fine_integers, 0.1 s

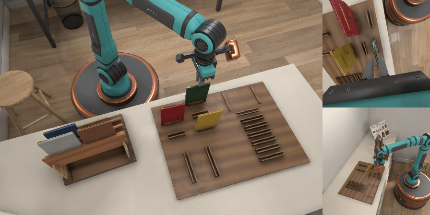R 571 230 176, 0 0 -100, -98 22 0, 14. Base. Camera 998 -154 930, -45 23 -86, 47 88 -1
57060,22991,17555,-19573,24532,-52,1378,0,0,0

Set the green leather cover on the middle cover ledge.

57143,22961,16334,-19595,24520,-59,2578,-8,2,-1
